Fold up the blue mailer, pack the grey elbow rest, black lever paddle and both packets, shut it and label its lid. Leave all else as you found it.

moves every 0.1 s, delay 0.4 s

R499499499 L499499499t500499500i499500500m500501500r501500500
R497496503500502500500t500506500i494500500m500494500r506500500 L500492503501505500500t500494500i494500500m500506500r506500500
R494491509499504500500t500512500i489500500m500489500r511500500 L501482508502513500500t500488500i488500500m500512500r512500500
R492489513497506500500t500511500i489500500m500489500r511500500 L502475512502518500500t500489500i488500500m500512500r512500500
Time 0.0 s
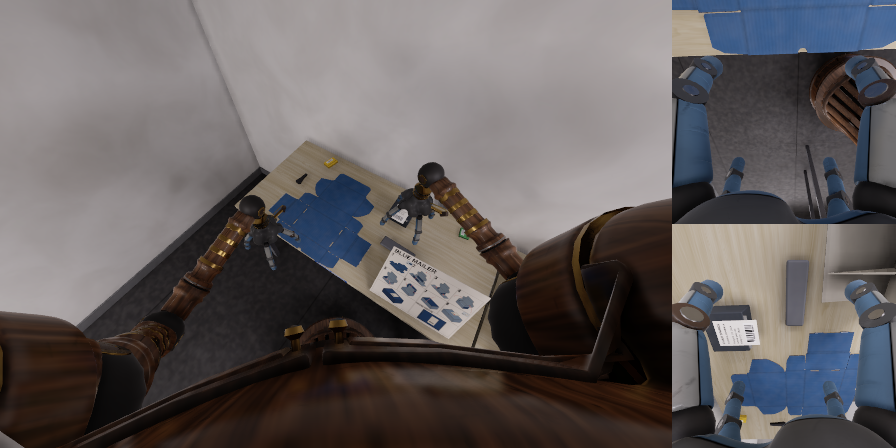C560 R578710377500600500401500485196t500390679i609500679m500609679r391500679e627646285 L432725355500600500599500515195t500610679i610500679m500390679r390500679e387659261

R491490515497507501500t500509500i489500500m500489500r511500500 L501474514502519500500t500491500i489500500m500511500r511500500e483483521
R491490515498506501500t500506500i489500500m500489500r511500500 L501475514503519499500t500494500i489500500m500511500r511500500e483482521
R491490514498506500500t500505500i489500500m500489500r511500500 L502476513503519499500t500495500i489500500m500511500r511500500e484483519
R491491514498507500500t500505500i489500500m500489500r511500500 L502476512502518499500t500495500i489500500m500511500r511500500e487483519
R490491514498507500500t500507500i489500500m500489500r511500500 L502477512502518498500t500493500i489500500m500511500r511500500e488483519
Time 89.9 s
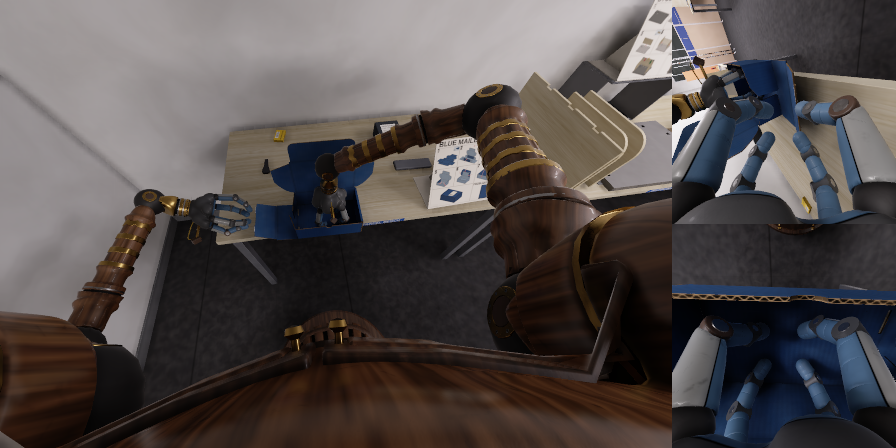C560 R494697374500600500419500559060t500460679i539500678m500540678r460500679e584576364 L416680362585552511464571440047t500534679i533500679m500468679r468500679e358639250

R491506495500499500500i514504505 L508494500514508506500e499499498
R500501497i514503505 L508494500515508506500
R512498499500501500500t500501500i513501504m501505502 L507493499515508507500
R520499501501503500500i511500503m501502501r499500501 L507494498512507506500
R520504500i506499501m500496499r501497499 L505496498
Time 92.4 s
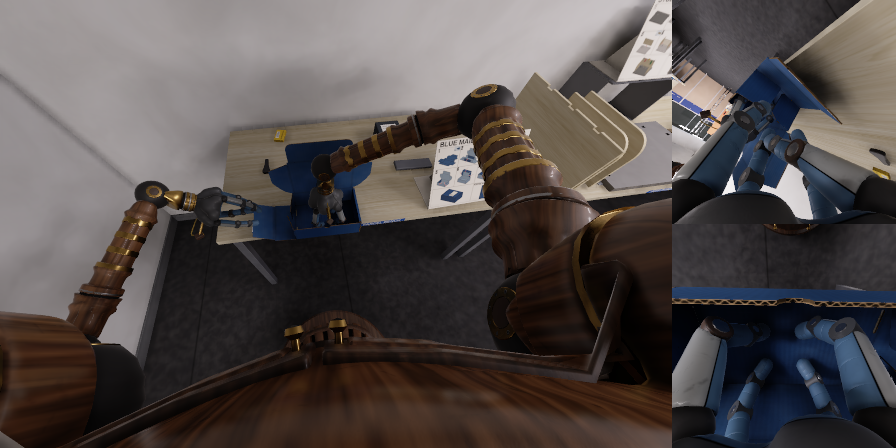C560 R492697373500600500420500560060t500461678i537497679m501540679r461501678e583576365 L422675362576563517437577493000t500475663i534495690m499467689r467496690e358639247

R520487501500502500500m499500500e516488497 L521504505500500502500e502500511
R523496501t500501500i501501500m501500500r500501499e515492497 L521504504500500502500
R516510500500501500500m501500499r502502498 L520504503t500497497
R508517500i500500499 L520505505500500501500t500498498
R503516500 L519505506500501502500
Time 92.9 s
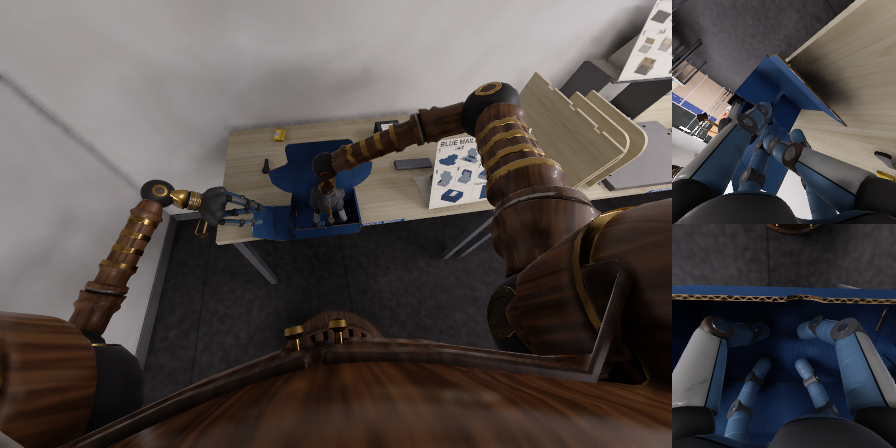C561 R494695373500600500420500559061t500459679i539500679m499539680r459498681e585574363 L427676363575564516436577493000t500474662i532495690m499465690r468496690e359640248

R502514500 L521508505500501502500t500499499
R502514500m501501500 L526513505499500502500
R502514500m501501501 L530516505500499502500e510506510
Rr500501501 L532516504501497501500e512508507
Ri500499501 L533514504501496501500
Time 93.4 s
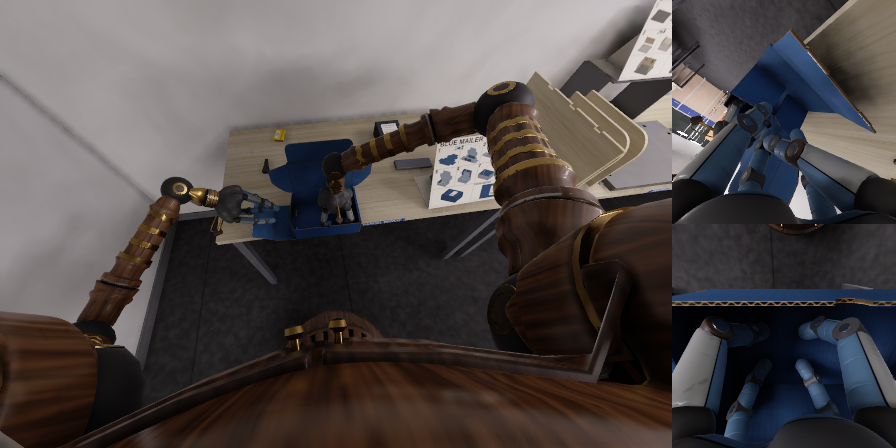C560 R500697374500600500421500561059t500460679i540500679m500539678r460499679e590574363 L437678366573566515434575494000t500474662i532495690m499465690r468496690e361640254

L534513504502493500500
Rr500502501 L537511505504490499500
Rm501502502 L538508507504488498500m500504499
L539505508504487497500r499500500
L539504509504487497500
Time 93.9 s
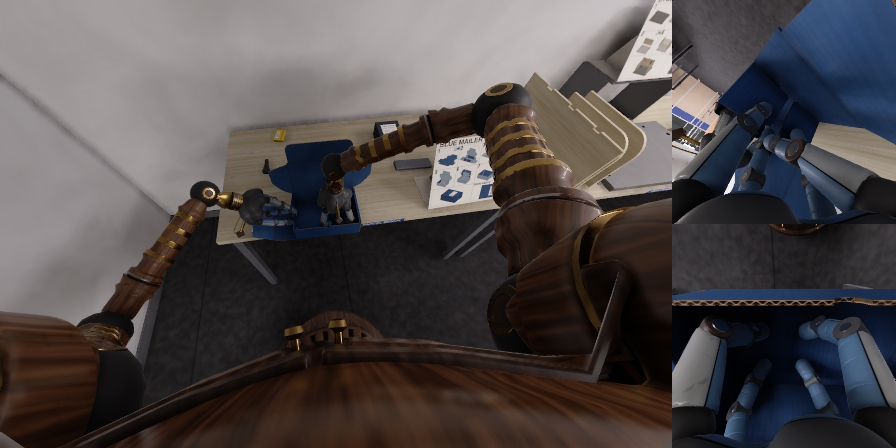C560 R500697374501600500421501561060t500460679i540500678m500539678r460499678e589575363 L455687369571568518432573491000t500475663i532495690m499465690r468496690e369647259

Ri500500501 L532502508503489498500
Ri500500501m501503502 L516500504
Ri500500502r500503502 L504500501r498499500
Rm501503503 Li501499500
L493493498500501500500
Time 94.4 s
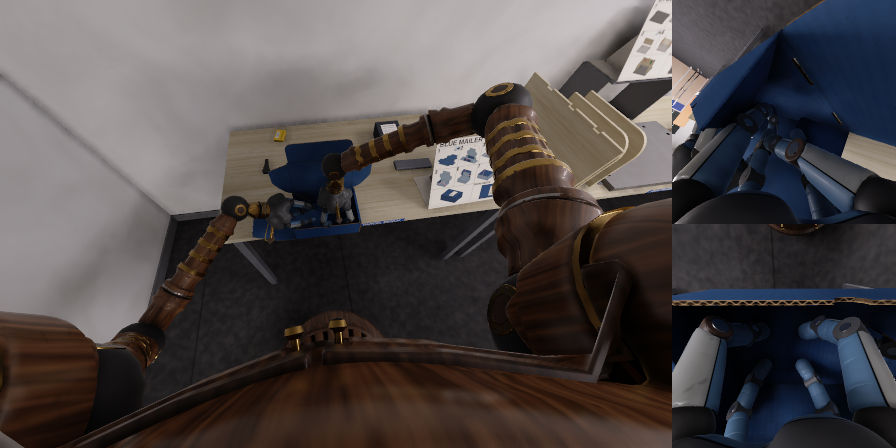C560 R500697374501600500421501562059t500460679i540500678m500539678r460499678e589575363 L475691374568563538439577482000t500475663i531495689m499466690r469497689e384659254

Rt500501500 L480480493500505500500r499500500
L468471488500507500500i501500500
Rm500504502 L463470486500507500500i501501500r501500500
Ri499500501m500505502 L462472485499506499500r499500501
Rr499504501 L461474484499505498500
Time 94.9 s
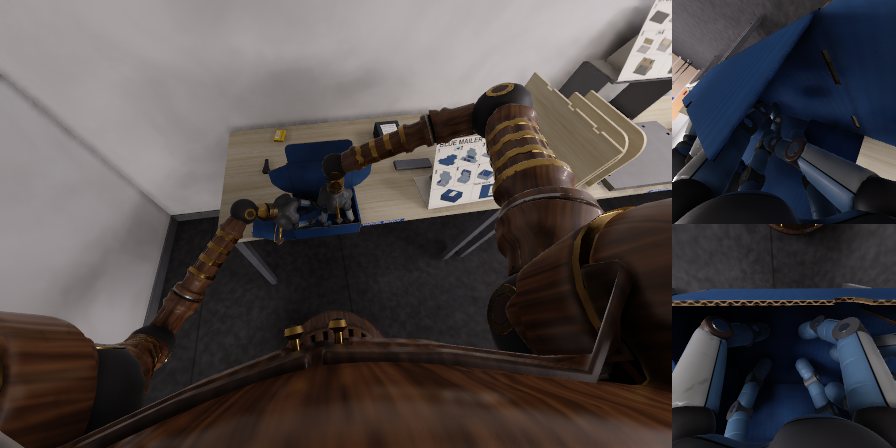C560 R500697374500600500421500562059t500460679i540500679m500539679r461499679e589575363 L476690375567562540440577481000t500475663i532494689m499466690r468496689e384659253

L459477485499505497500
L458480485498505497500r501500500
Rm500506502 L457483485497505497500i499500500
L455487485496505496500
L454490485495505496500
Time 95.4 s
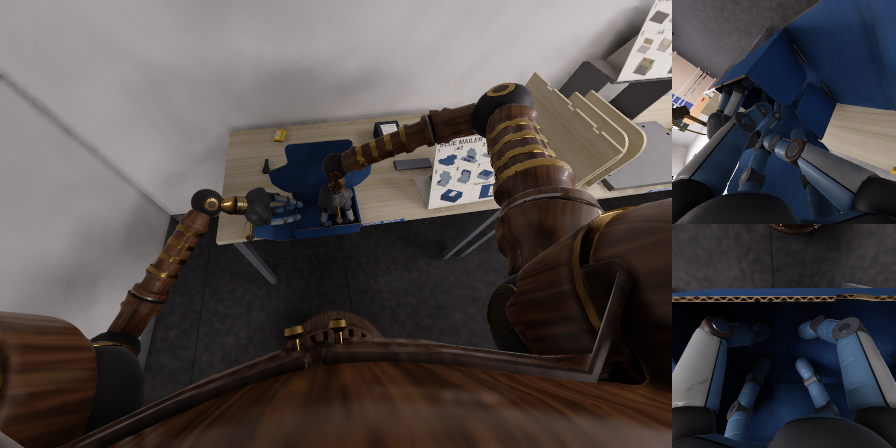C560 R500697374500600500421500561059t500460679i540500679m500539679r461499679e590575363 L457675367571562533439578487000t500475663i532495689m499466690r467496690e369649248

Rr498505501 L454493485495505496500
L463495488496504497500e487487496
Rm500507502 L481498494e492491499
hold
hold
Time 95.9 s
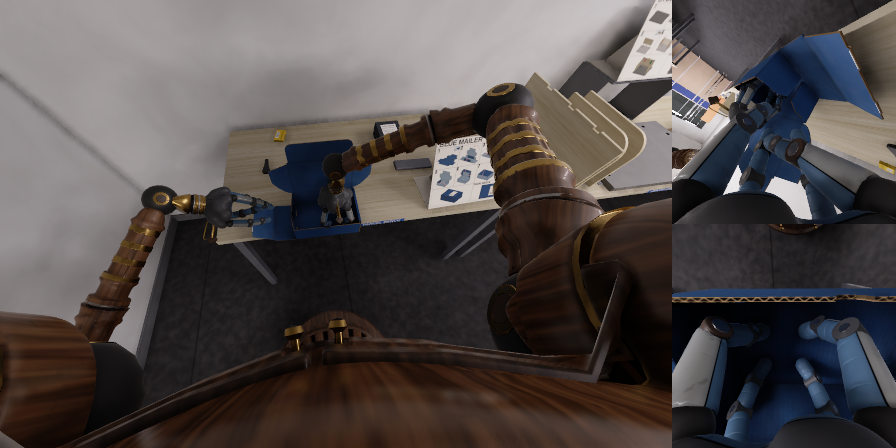C560 R500697375500600500421500561059t500460679i540500679m500539679r461499679e590575363 L430666357578558523443581488000t500475663i532495689m499466690r468496690e359640240

hold
Lt500499499i504500500m500499500r497500500
Lt500527517i522501502m500481502r479501502
Rm500507502r498505502 Lt500566528i549503500m501461500r451502499
Lt500601523i558505495m501438493r437503493
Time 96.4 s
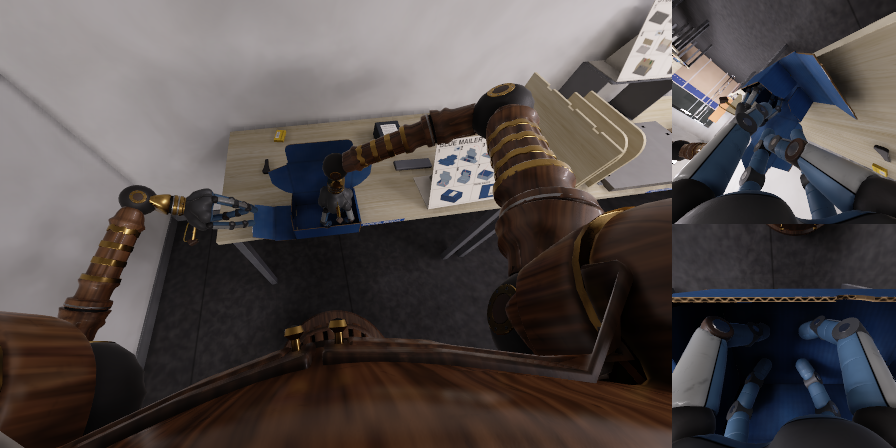C560 R500697374500600500421500561059t500461679i540500679m500539679r460500679e590575363 L423665355580557519444582487000t500475663i532495689m499466690r468496690e357638239

Ri499499501 Lt500600502i551504490m501443488r444503488
Li538502489m500459488r462502489
Rt500499500 Lt500531491i522501492
Rr498506502 Lt500516494
hold
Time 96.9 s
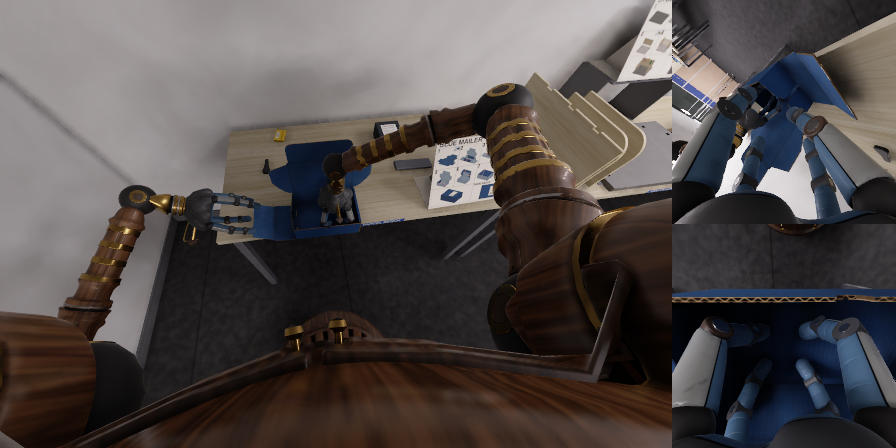C560 R501697374500600500421500561059t500461679i540500679m500539679r460500679e590575363 L423665355580557519444582487086t500537690i572498690m500432691r428498690e357638239

L499499500500501498500t500498497i497500499m500504499r504500499
L496499498501501496500t500488499i490500500m500510500r510500499
Rr497506502 L494502497502501494500t500487500i489500500m500512500r511500500
Rt500500501 L494506496502501493500t500491500i489500500m500512500r510500500
L495511497501501494500t500495500i490500500m500511500r511500500
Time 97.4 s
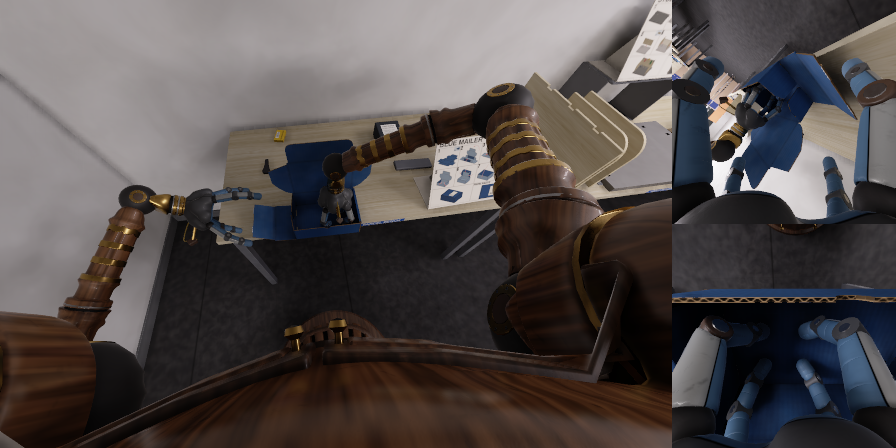C560 R500697375500600500421500561061t500460679i540500679m500540679r460499679e590575363 L423665355580557519444582487195t500608680i609500679m500391679r391500680e357638239

Ri499499501 L498516498500501496500t500496500i490500500m500511500r511500500
Rr497506502 L502520500t500496500i489500500m500511500r510500500
Rt500499501m500505503 L503521500500500500500t500494500i489500500m500511500r511500500e505505500
L504519500t500493500i489500500m500511500r511500500e504504500
L506516501t500492500i489500500m500512500r511500500e504505501
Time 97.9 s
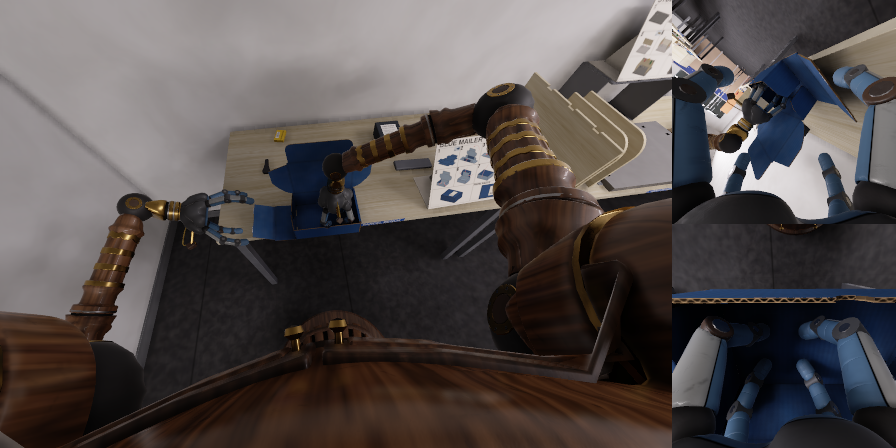C560 R501697375500600500421500561060t500461679i540500679m500541679r460500679e590575363 L419668353586547518454588490164t500593679i592500679m500409679r408500679e362643237

Rm500505503r497506502 L508512501t500492500i489500500m500505500r511500500e504504502
L509507501t500491500i496500500m500505500r504500500
Rr497504502 L510503501t500491500i496500500m500504500r505500500
Rt500499500 L510502501t500491500
Rm500505502r497502502 L509501501t500496500i488500499m500511499r512500499
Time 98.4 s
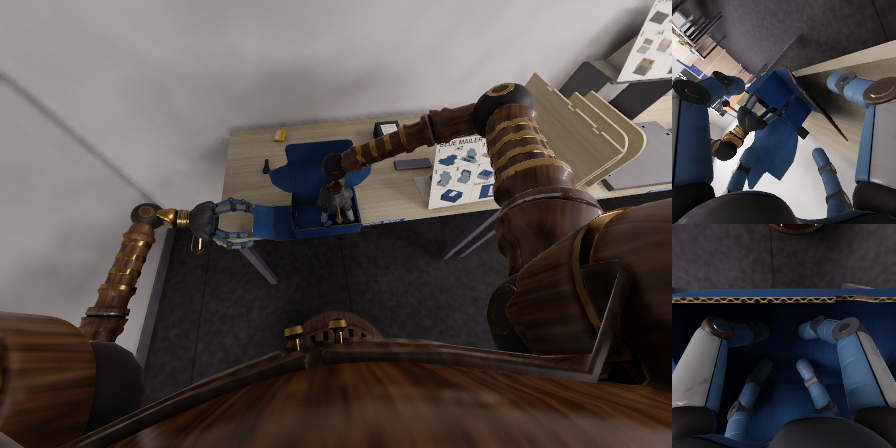C560 R500697375500600500421500561060t500460679i540500679m500540679r461501679e590575363 L421677354587546518455589491140t500584679i577500679m500424679r422500679e364646237

Rr497501502 L509500501t500500499i499500500m500501500r501500500
Rr496500502 L510500501t500499500i501500500r499500500
Rr496499502 L510500501t500498500
Rm500506502r496498502 L509500501
Rt500501500 L508500501
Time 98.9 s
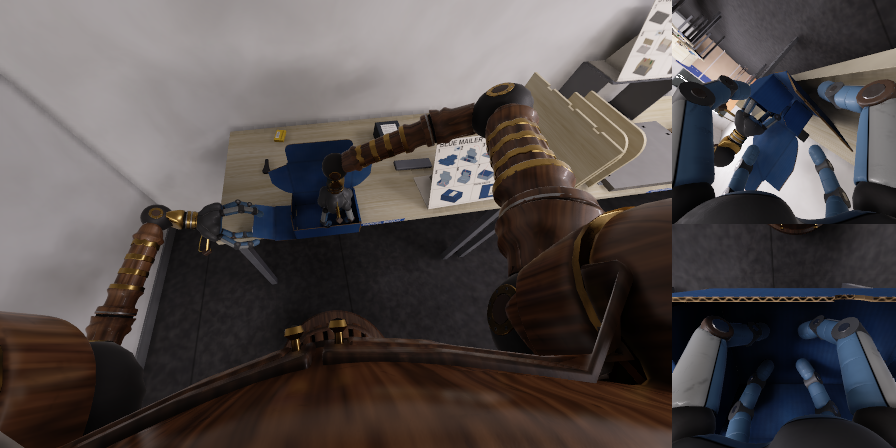C560 R500697375500600500421500561060t500460679i540499679m500539679r461504679e590575363 L426680354586547518454588490120t500571679i569500679m500432679r431500679e366647237

Rr496497502 L507500501
Rr496496502
Ri500501501 L502500500
Rr496495502
Rm501507502
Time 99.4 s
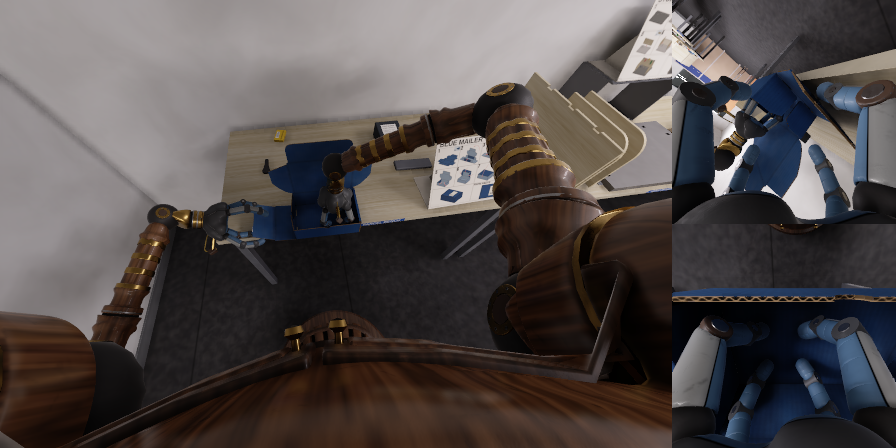C560 R500697375500600500421500561060t500459679i540499679m500539679r461503679e590575363 L431680355586547518454588490119t500570679i569500679m500431679r431500679e368649238

Rr496494502 L505490501500500501500
Rt500502500r496493502 L513470502499500503500e488490506
L523456503499500505500e483484513
Rr496492502 L532456505499500507500e483483520
Ri500502501 L539462506498500508500
Rt500502500r496492502 L545468507498500508500
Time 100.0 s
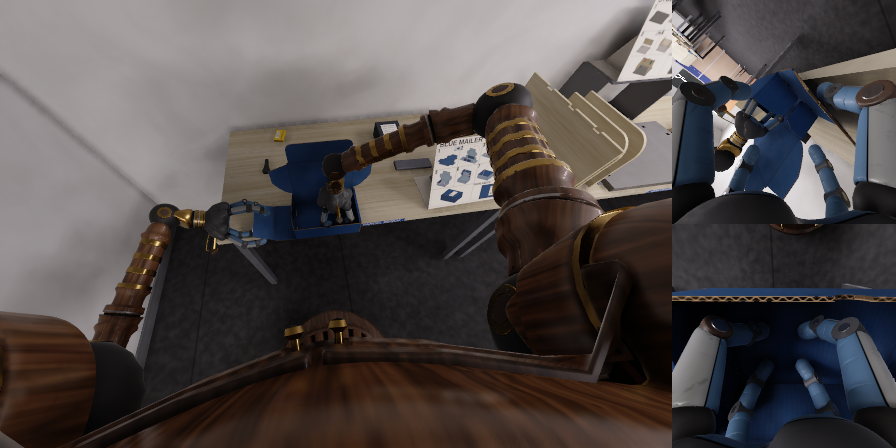C560 R500697375500600500421500561060t500459679i540499679m500539679r460503679e590575363 L433677355586548518453588490119t500570679i569500679m500431679r431500679e366647239

L549475507499500508500
Rt500502500m502507503 L552482508499500507500
L554490508499500507500t500498500e504490547
Rt500502500 L554498508499500507500e509491549
Rr496497502 L544502506500499506500e512495539
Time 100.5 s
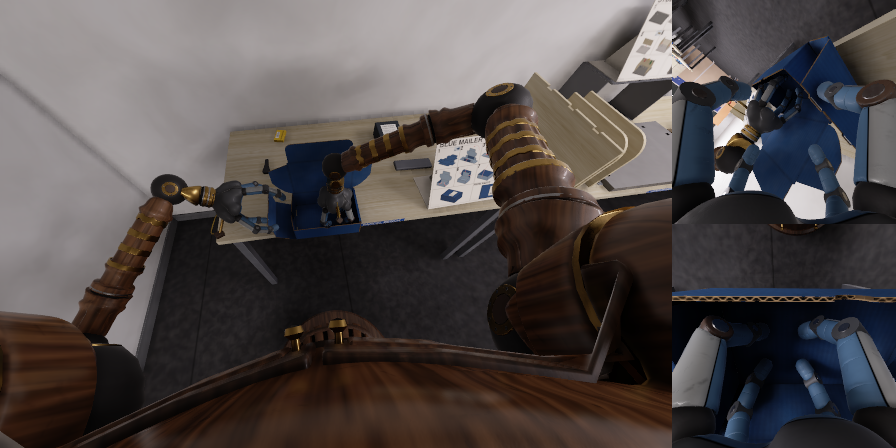C560 R500697375500600500421500561060t500460679i540500679m500540679r460500679e590575363 L449658357579560516442580487120t500571679i569500679m500431679r431500679e359639251

L523502503
Rr496500502
Ri500501501 L499500499500500499500
Rr495501502
Ri501501501r495502502
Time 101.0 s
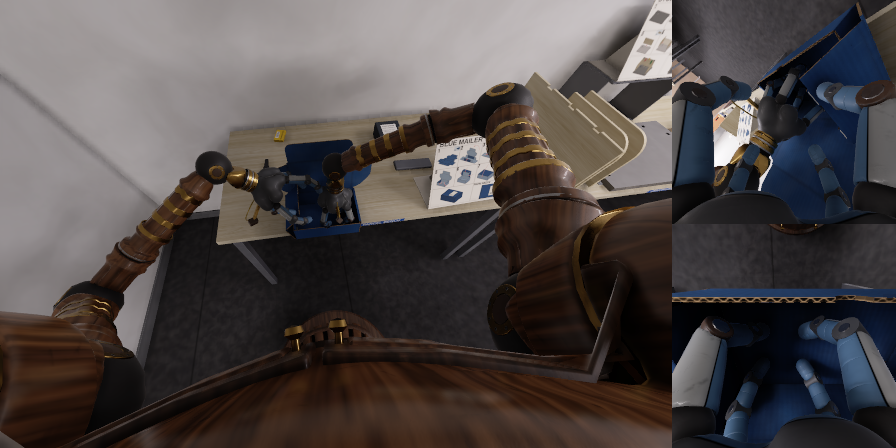C560 R500697374500600500421500561060t500460679i540500679m500540679r460496679e589575363 L477654361569571515430570486119t500570679i569500679m500431679r431500679e362633277

Rr495503502
Rr495504502 L491500499499499499500t500495500i495500500m500505500r505500500
L469498497496495497500t500489500i489500500m500511500r511500500
Rr495505503 L452496495494493495500t500488500i488500500m500512500r512500500
Rm501505503r495506503 L447495493493492494500t500488500i488500500m500512500r512500500e486500461
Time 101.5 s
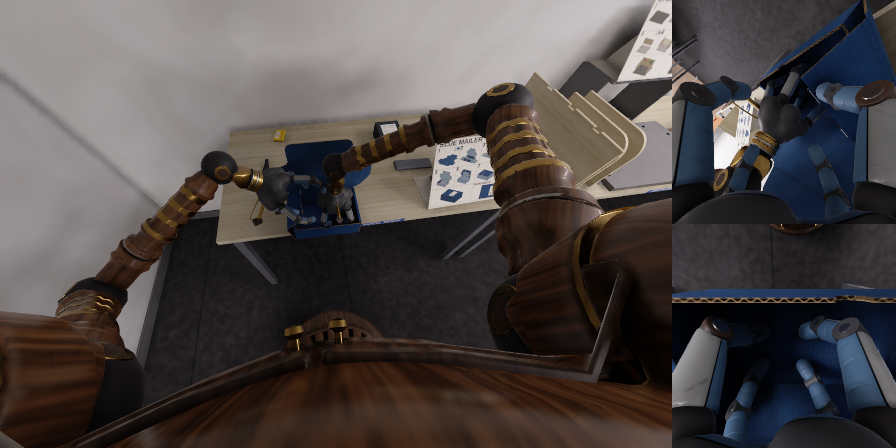C560 R500697374500600500421500561060t500461679i540500679m500540679r460496679e590575363 L477654361569571515431571485119t500569679i569500679m500431679r431500679e362634277

L446496494492492494500t500488500i487500500m500512500r513500500e487498464
Rr495507502 L447498495492491494500t500488500i487500500m500513500r513500500e490499466
Rr495508502 L449502496491490494500t500491500i487500500m500513500r513500500e494501467
Rt500500499r495508502 L452507496490488493500t500503500i487500500m500513500r513500500e499504468
Rt500500499i501500501m501504502r495507502 L457512497490487492500i487500500m500513500r513500500e503507470
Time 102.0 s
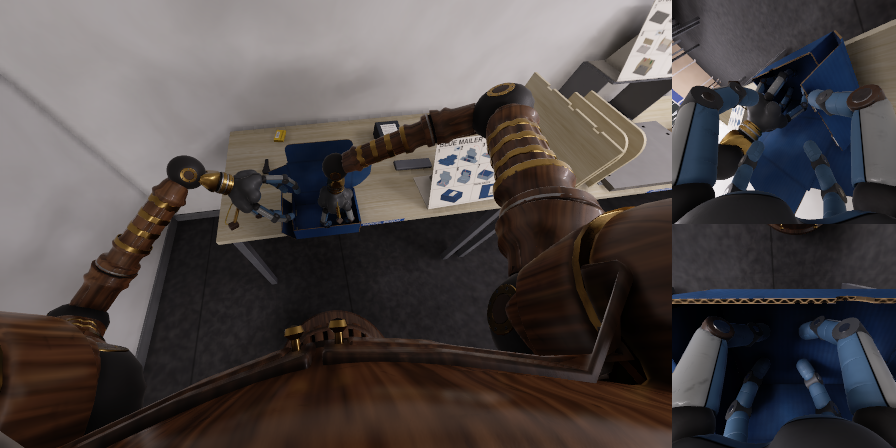C560 R500697374500600500421500561060t500461679i540500679m500541679r460497679e590575363 L456652359572567517439574471091t500555679i556500679m500444679r444500679e357635263

Rt500499500r495507502 L463515498490487492500t500495499i496500498m500504498r504500498e506509474
Rt500499501 L467518499490487493500t500482495i487500493m500513493r513500493e508509477
L470521499490487493500t500496500i496500500m500504500r504500500e509509480
L475527501490487492500t500498501i499500502m500501502r501500502e511512484
Rr496502502 L482537503490489490500t500497502i502500503m500498503r498500503e515515490
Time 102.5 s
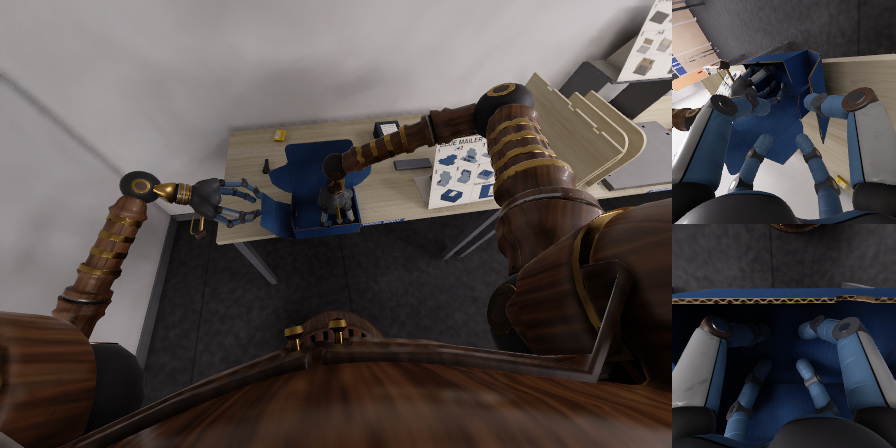C560 R500697375499600501421499561059t500461678i540499679m500540679r460500679e590575363 L430655357577559522459574447068t500550679i537500679m500463679r463500679e356636244

Rr496500502 L494545506491494491500t500494498i493500497m500506497r506500497e516516502
Ri500502501 L508547510492501493500t500484493i476500488m500524488r524500488e512512520
Rr496499502 L519542513494508495500t500498501i501500501m500500501r499500501e506505535
Rt500498501m501506502r496498502 L526531514497514498500m500493504
Rr496497502 L523519512499514501500t500504504
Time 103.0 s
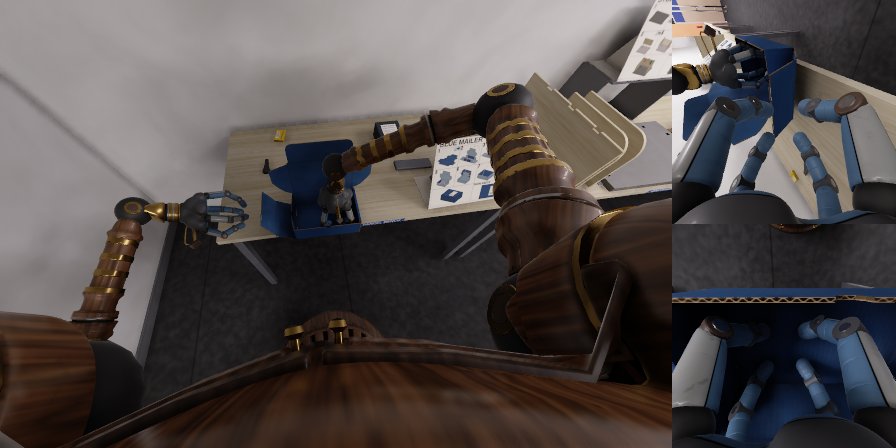C560 R500697375500600501421499561059t500461678i540499678m500539679r460504679e590575363 L416671358581550530485567427051t500537679i533500679m500467678r467500679e362643234

Rr496496502 L513508506500507501500t500500501
Rm501506503r496495503
Rr496495503
Ri501503502m501507503r496494503
L508497501500500502500
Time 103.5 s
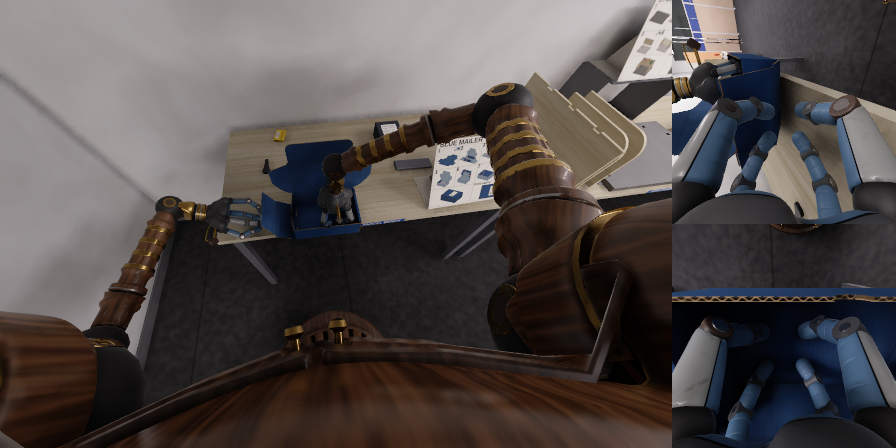C560 R500697374500600500421500561059t500461678i540499678m500539678r460504678e590575363 L427688363588546510476562426045t500533679i532500679m500469678r468500679e366646252

Rr496493503 L524492503500500503500
Ri501504502r497492503 L536487504500500504500e500499506
L539485504499500505500e498497509
Rt500498501r496491502 L536485504499500506500e497495512
Rm501507502r496491502 L532485504499500507500
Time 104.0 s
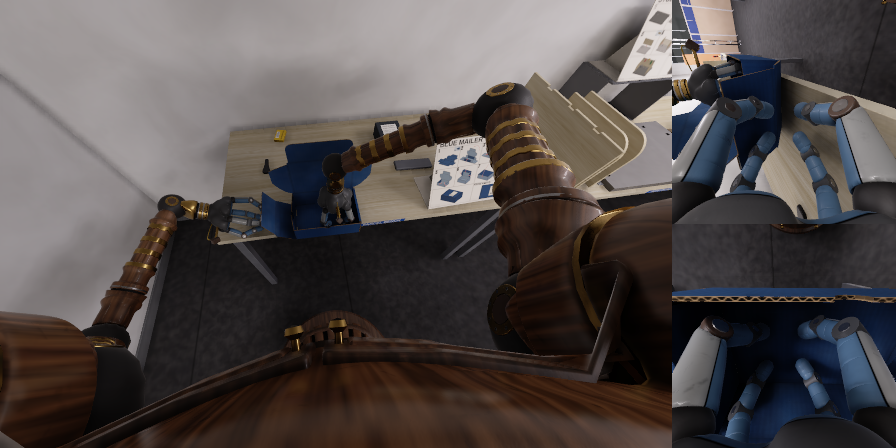C560 R500697375500600501421500561059t500460679i540499679m500539679r460503679e590575363 L429687364587548511475562426045t500533679i532500679m500468679r468500679e366646252

Ri501505501r496490502 L530487504499500509500
Rt500499501 L531493504499499513500
L530500503499499515500
Ri501505501 L525506502498500516500
L518509502498500518500e494479535
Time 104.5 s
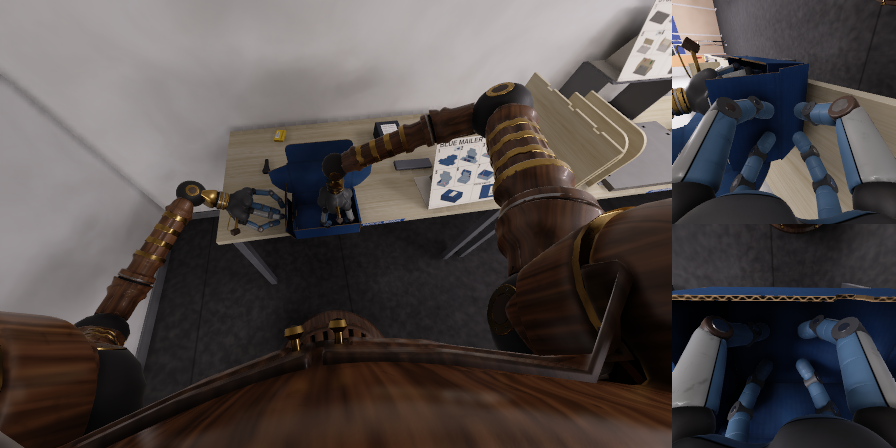C560 R500697375500600501420500560060t500460679i540499679m500540679r460501679e590575363 L449679366580559509467557425044t500532679i532500679m500468678r468500679e364642260

Ri501505501 L513510501498500518500
R502515499 L508509501498500518500m500498502
Rt500497501r496498502 L506508500497500518500
Rm501505502 L505509500497500518500m499499501
Ri501505502r496500502 L504511501497500519500
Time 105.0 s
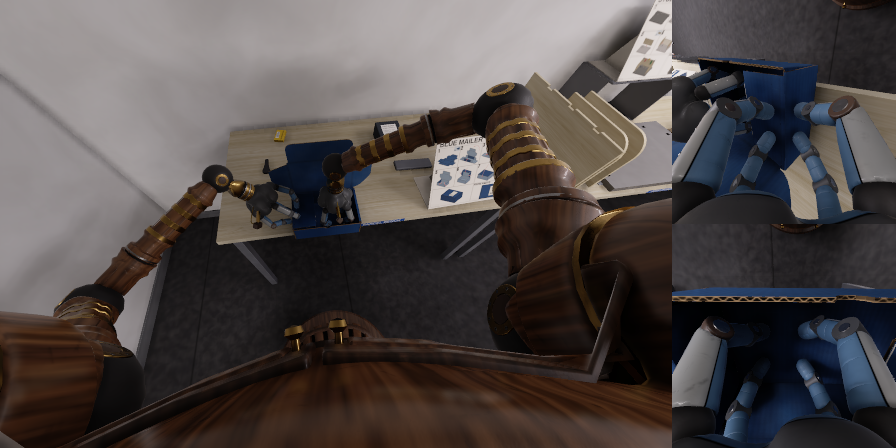C560 R500697375500600501420500561060t500461679i540500679m500541679r460496679e590575363 L460682368557582507451541423044t500532679i532499679m501469678r468501679e361633277

Rr496501502 L503512501498500519500i500502501r501499500
Rr496502502 L502512501498500519500i499503500m498501499e515481538
Ri501506502m501504502 L502512500497500519500e518482538
Rr496503502 L502511500497500518500m498502499e523485537
Rr496504502 L502508500498500515500i498502500
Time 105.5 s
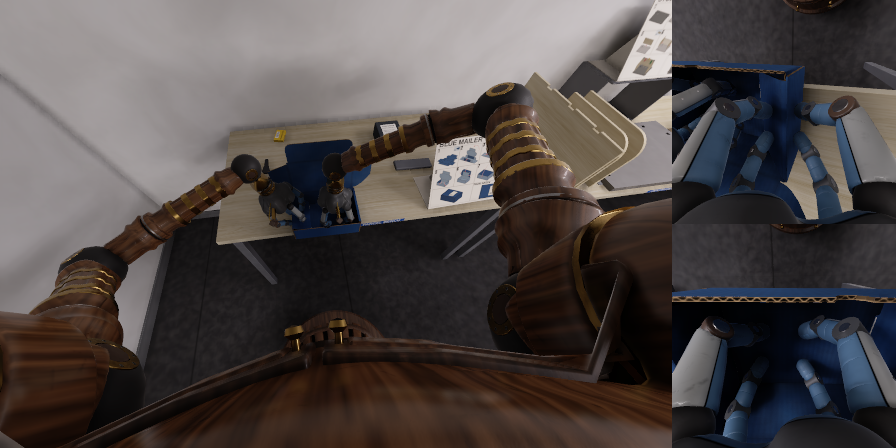C560 R500697375500600501421500561060t500461679i540500679m500541679r460494679e589575363 L461686368530595504442522422047t500533679i533498679m501466680r467500679e363624292

Rt500496502r496505502 L501504500
Ri501506501m500503502r496506502
Rr496507502 Li498501499m499501500
Rt500495502r496507502
Rm500502502r496508502
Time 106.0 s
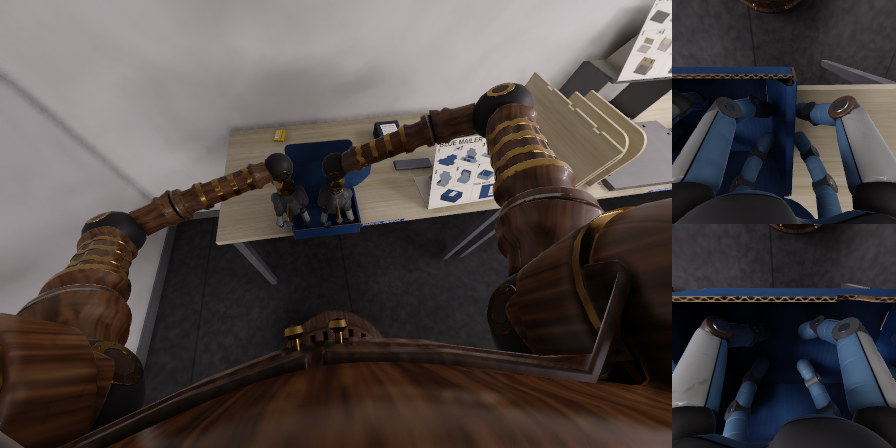C560 R500697374499600500421499561060t500461679i540500679m500541679r460495678e589575363 L461691367501600500439501421045t500533679i533500679m500467679r468500679e373616310

Ri501505501r496507502
Rt500494502m500501502r496507502 L499501500t500495500i499500500m500501500r505500500
L497502501500500501500m501500500
L496504501t500495500r505500500
Rr496505502 L497504501t500495500r506500500
Rm500501501 L497504500t500495500r506500500
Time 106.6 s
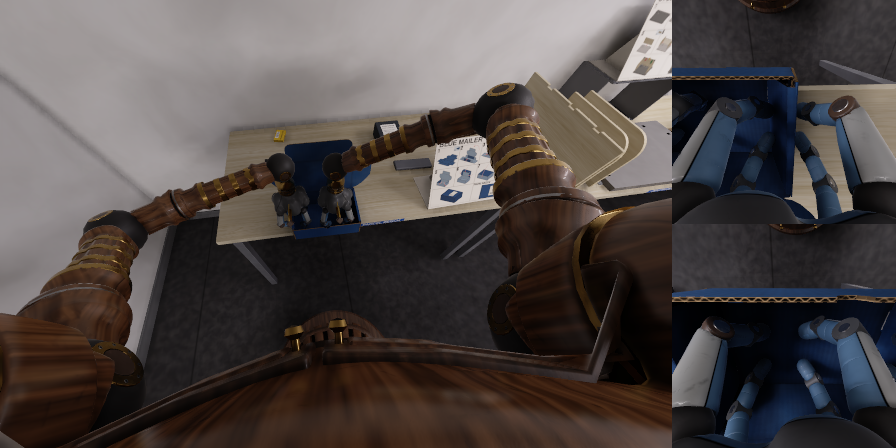C560 R500697374499600500421499561060t500461679i540500679m500541679r460499679e590575363 L461691367501600500439501421045t500532679i532500679m499468679r468500679e373616311

Lt500495500r506500500
Rt500494502i502502501r496503502 L498503500t500497498i492502497m498507498r506500497
Rm499501501 Lt500487492i475503488m497523489r521500488
Ri502501501r496501502 Lt500478486i461503478m497537479r533500477
Lt500474483i458503473m497541474r537498473
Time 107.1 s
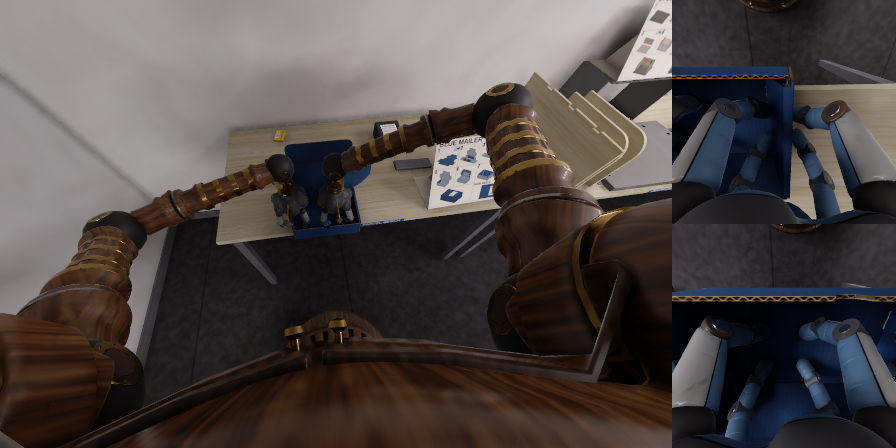C560 R500697375500600500421500561060t500461679i539502679m500540679r460502679e589575363 L460692368501600500439500421038t500524679i534498680m502466679r476500680e373616311

Ri502500501r496499502 Li464505476m495536477r533496476
Lt500483489i483507490m494517490r523495484
Ri503500502r496499502 Lt500482489i479503486m497520487r524494484
Rr496499502
Rt500496502r496498502 Lt500483489i478504485m497521486
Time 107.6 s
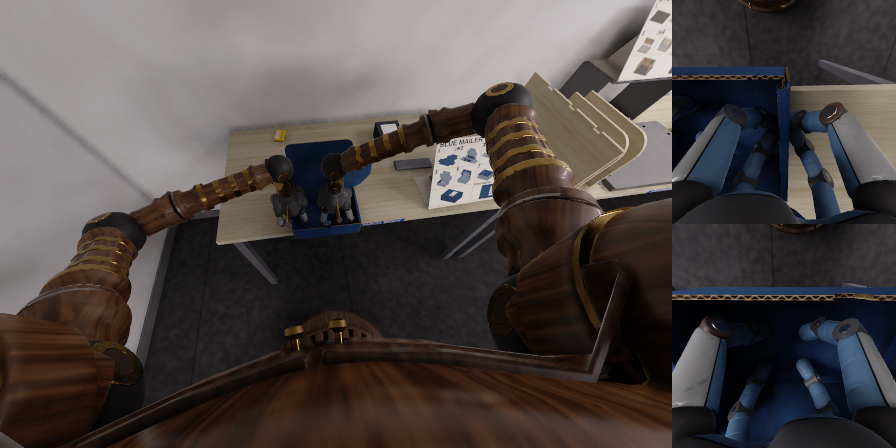C560 R500697374500600500421500561061t500460679i539502679m500540679r460503679e589575363 L459693368500600500439500421010t500515674i514497671m504486670r488503673e373616310

Ri503500502 Lt500486491i482504487m497518488r519494487
Ri503499502r496497502 Lt500489494i485504491m497514492r515493491
Rt500497501m499503502 Lt500492495i488504492m497511493r511493493
Ri504499502 Lt500493496i490505494m497509494r509493495
Rr497496502 Lt500495497i492505495m498507496r506492497
Ri504499502 Lt500496498i493505496m498506497r504492498
Rt500498501r497496502 Lt500497498i494505496m498505497r503492499
Rr497495502 Li495505497r502492499
Rt500499501i504498502m498504502 Lt500498499m498504497r501492499
Ri505498502 Lt500498499i496505497
Rm498505502r497494502 Lt500499499
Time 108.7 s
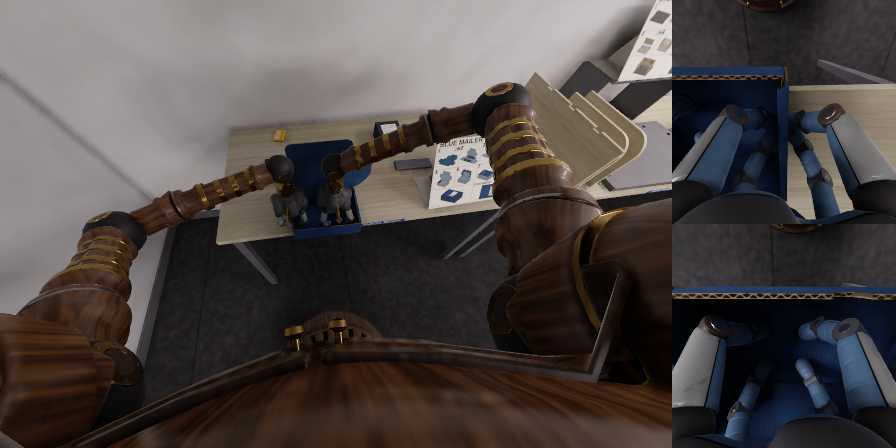C560 R500697375500600500421500561060t500459679i539501679m500539679r460502679e589575363 L459693368500600500439500421012t500517676i515497672m503485671r486503675e373616310

Lt500510498i507500500m500493500r493500500
Rt500500501
Rr497493502 Lt500511499i509501501m498493500r493498500
Ri505497502 Lt500514501i505501503m498493500r493498500
Rm498505502r497493502 Lt500518503i497501501m498493499r493498499
Rt500500501i506497502 Lt500520504i493501500m499491501r493500499
Ri506496502m498506502 Lt500515503i493501500m499486505r491500500
Li493501500m499485506r488500503
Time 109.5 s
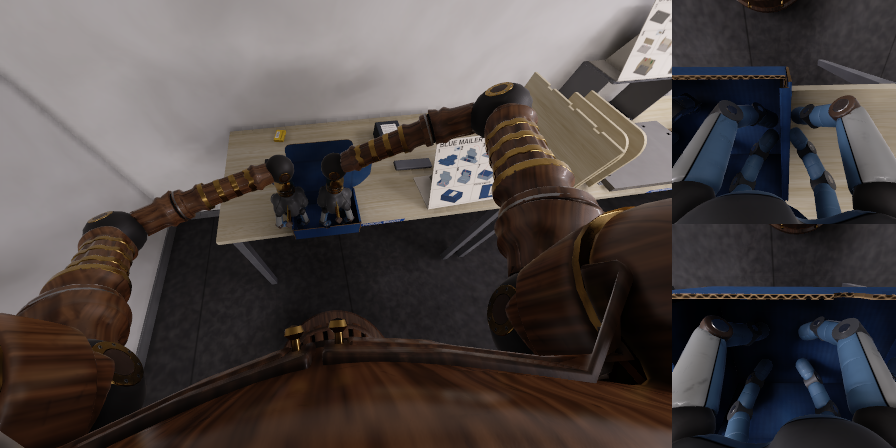C560 R500697374500600500421500561060t500459679i539501679m500539679r460501679e589575363 L460693368500600500439500421030t500528674i523498672m502478671r480502674e373616310

Rt500500501r497497501 Lt500504501i494501500m499485505r487499504
Li493502500m500485504r486499504
Rr496499501 Li493502500m500486503r487500503
Rr497500502 Li493503499m500486502r488500501
Li494503499m500488500r491500500
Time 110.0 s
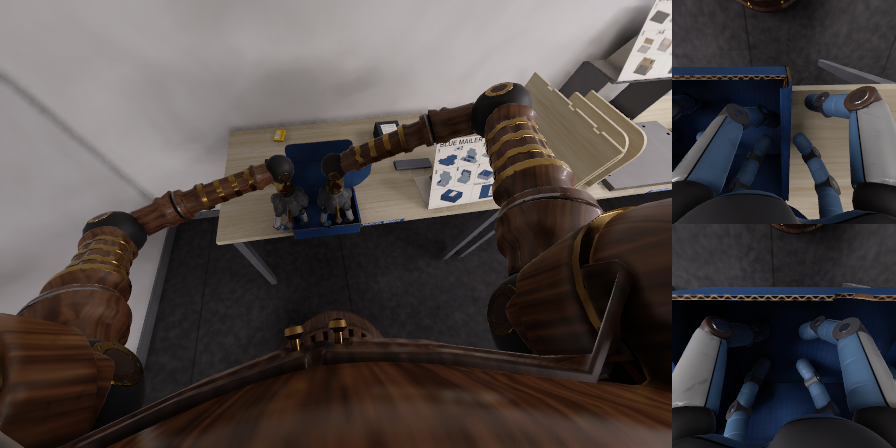C560 R500697374500600500421500561060t500460679i540500679m500540679r460497679e589575363 L460693368500600500439500421070t500551678i516499674m501461675r466501675e373616310

Rm497504502r497501502 Li497503501m500488500r495500500
L499499500503498499500i501503502m500488499
Ri503498502r497502502 L500497499510494499500i506503504
Rt500498501m497503502 L501495497514491498500i510502504m500494500
Ri503499502r496503502 L501494497516489498500i510501503
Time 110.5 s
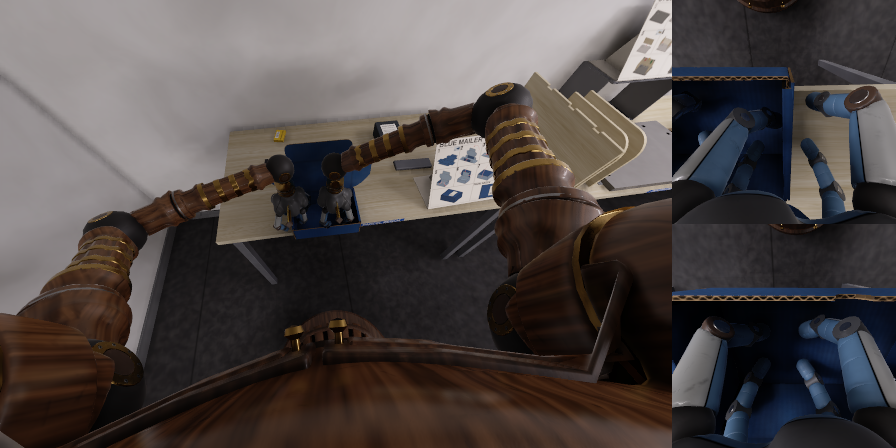C560 R500697374500600500421500561060t500461679i541499679m500541679r460497679e589575363 L460693368500600500439500421092t500552679i513500676m500441679r449500678e373616311

Ri502499502 L502494497516489498500i505498500
Rm497503502r497504502 L503494497516489498500i498498498
Rt500498501r497505502 L503494497516489497500i495498498
Ri502500502 L503494497516490497500e497514482
Rt500497501m497502502r497506502 L501495497514489497500i497500499e499515482
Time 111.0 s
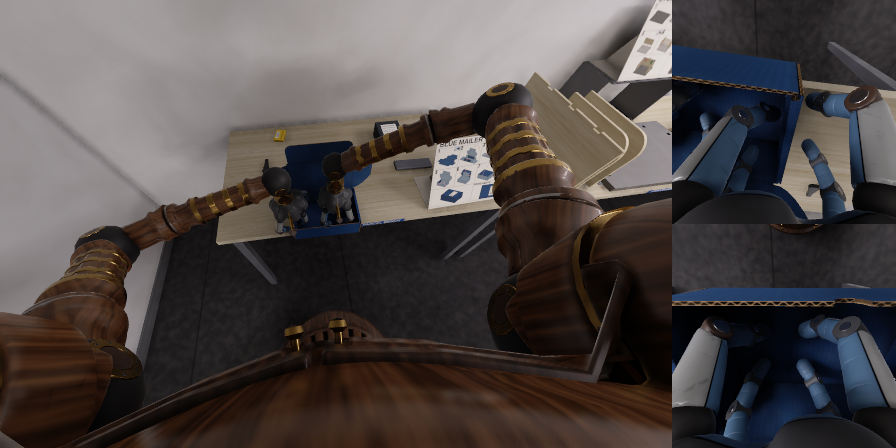C560 R500697374500600500421500561060t500461679i541499679m500541679r460497679e590575363 L460690368501597525453522415102t500552679i523502681m500430679r448500678e368622301

Ri501500502 L498497497511486494500e500518477
Rr497507502 L495498497509485492500i499500500
Ri501501502 L494498497508485491500
Rm497502501 L495500497507487492500
Ri501502502r496505501 L497504498505490494500t500500501
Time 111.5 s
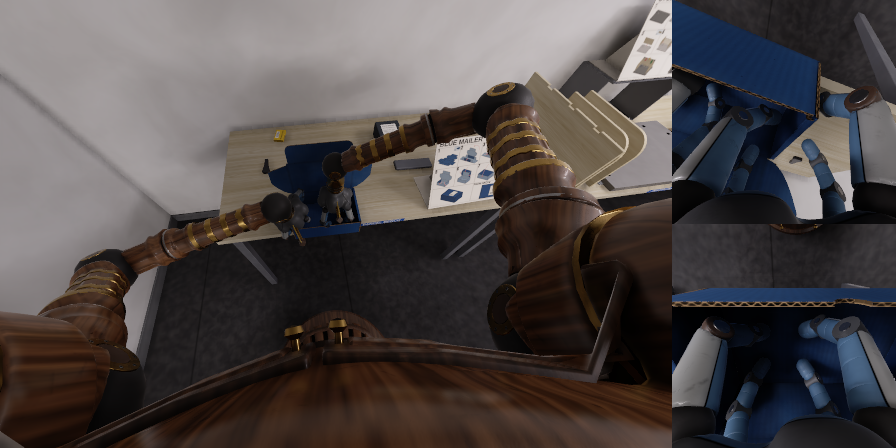C560 R500697375500600500421500561060t500461679i541499679m500541679r460498679e590575363 L461686367500588548472546416103t500552679i518500679m500430679r448500678e367629292

L499508499503494497500t500499501
Ri501502502 L500512500t500501501i497501498
L501516500t500503501i494502497
Ri501503502r498501502 L501517500t500505501i492503496
Rt500497501r498499502 L501517500t500507500i491504495m499505501
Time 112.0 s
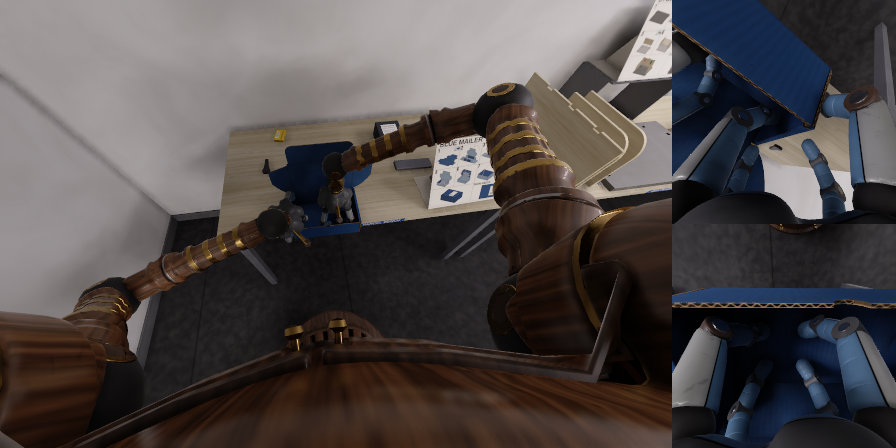C560 R500697375499600500421500561060t500460679i540499679m499540679r460502679e590575363 L458686366499581559499559419101t500551679i519499680m500430679r448500678e367638278

Ri501503501m499501501 Lt500508501i489505495m499511502
Rr498498502
Ri501504501r498497502
hold
R500514499r499496502 L498510500
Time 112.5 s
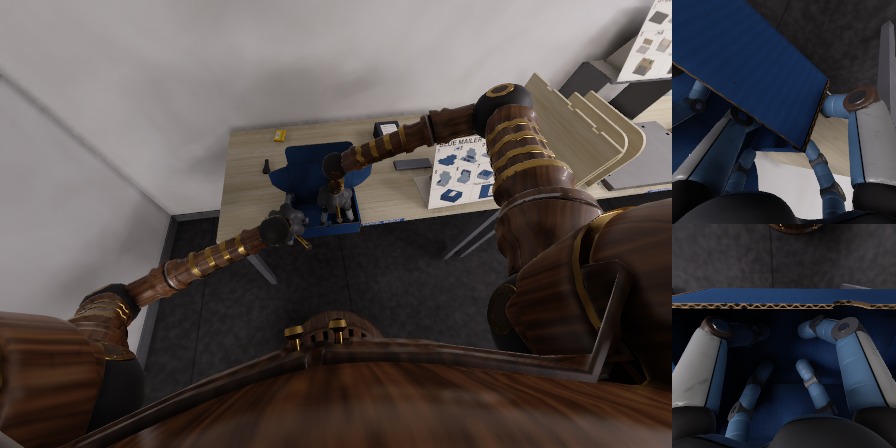C560 R500697375499600500420500561060t500460679i540499679m499540679r459504679e590575364 L458691367499579562499562421110t500551678i518499679m500422678r448500678e367640275

R495511498i501505501m500501501r499495502 L493507499496498499500
R489510497 L487506499t500500501i499501499m501510500
R483510496500500500500i502506501r499496501 L482506498t500499500i497502498m499516499
R481510495m501503501 L479507497496498501500t500497499i494502497m497517499
R480510495t500502500m501504501r500499501e483509503 L479506496i489504495m494517499e490491496
R481511496e484509502 L479506496t500499500i488505495m491517499
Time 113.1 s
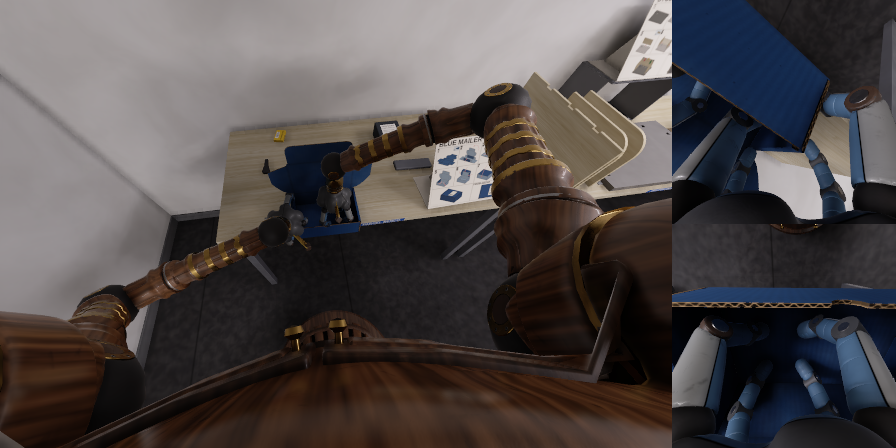C560 R498697375501600500420500561061t500458679i539499679m499538679r459501679e586575364 L457690366499578562500562422111t500553679i520499680m501423679r448500678e365640272

R484513497500499502500t500503500i504503502m502505502r501500501e486512501 L481505497496498501500t500501501i488506496m488517499
R489515497t500504500 L485504497
Rt500504499i504502502m502505502r501501501
Rt500504499r501501500 Li493500496m507508501
Ri505501502m502505501r501501500 Lm512508501
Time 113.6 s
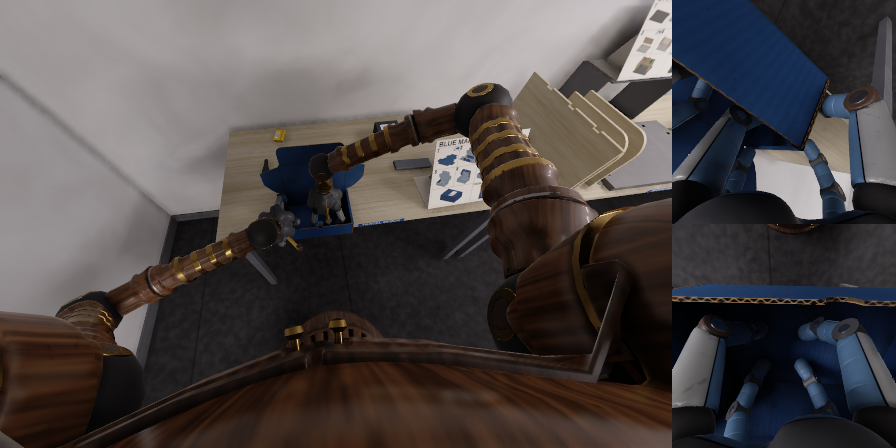C560 R490697374502600500420501560061t500457680i539501678m499538678r459498679e578576365 L448690365498579562501562421108t500551679i521500680m501424678r448500678e360636268

Rt500504499r502501500 Li491499495m512510501
Ri505500503m503506502 L497499501496501501500t500494499i494501497m504500500r504500500
R498515498500500501500 L498486502495502501500r509500501
Ri506500503r503502501 L499475504492505503500t500494500r504500501
Rt500502500i506500503 L500473505488509505500t500496500r504500500
